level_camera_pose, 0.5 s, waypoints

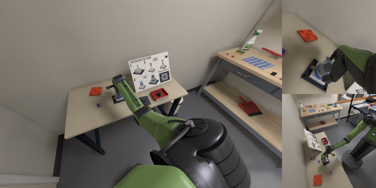R -202 601 573, 0 100 0, -42 0 91, 39, tips 15 10 124, 15 82 125, 6 44 70, -10 41 62. Head -38 48. Camera 1544, 0 74 67, 100 0 0
R450650393500600500458500591039t500500500i500500500m500500500r500500500 E500500

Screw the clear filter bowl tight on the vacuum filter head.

R450650393500600501459499591021t479514500i520486500 E501500
